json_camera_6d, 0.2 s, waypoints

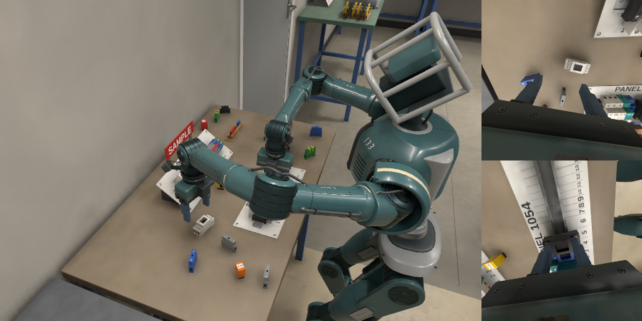R 112 73 1297, 0 79 61, 93 23 -29, 37. L -128 144 1108, -1 80 60, 60 -48 64, 72. Base. Camera 915, 1 -79 -61
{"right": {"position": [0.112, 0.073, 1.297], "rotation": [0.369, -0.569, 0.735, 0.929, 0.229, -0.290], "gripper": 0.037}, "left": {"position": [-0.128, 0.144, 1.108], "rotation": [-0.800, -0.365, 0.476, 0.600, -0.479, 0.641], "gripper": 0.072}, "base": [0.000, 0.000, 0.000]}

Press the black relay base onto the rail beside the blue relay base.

{"right": {"position": [0.109, 0.085, 1.299], "rotation": [0.370, -0.563, 0.739, 0.929, 0.225, -0.293], "gripper": 0.026}, "left": {"position": [-0.129, 0.144, 1.108], "rotation": [-0.800, -0.365, 0.476, 0.600, -0.479, 0.641], "gripper": 0.072}, "base": [0.000, 0.000, 0.000]}
